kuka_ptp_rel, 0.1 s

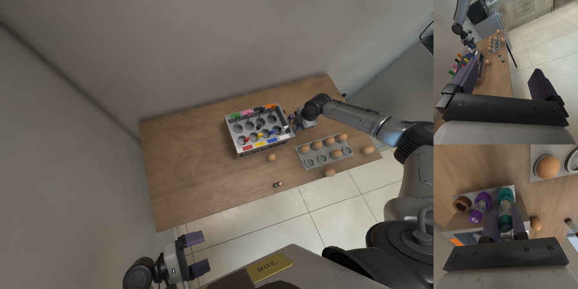R joints 33 66 -66 79 72 -58 -72, 420 -530 141, 0 -1 -100, -100 7 0, 23. L joints -45 3 -2 139 81 -92 60, 112 65 311, -8 -98 -18, -82 16 -54, 94. Torso joints 559. Base. Camera 211 -20 901, 32 -12 -94, -36 -93 0

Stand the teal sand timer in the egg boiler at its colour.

R: PTP_REL {A1 -0.09, A2 -0.19, A3 -0.03, A4 -0.34, A5 -0.02, A6 0.17, A7 -0.15}
R: GRIP(18.2)
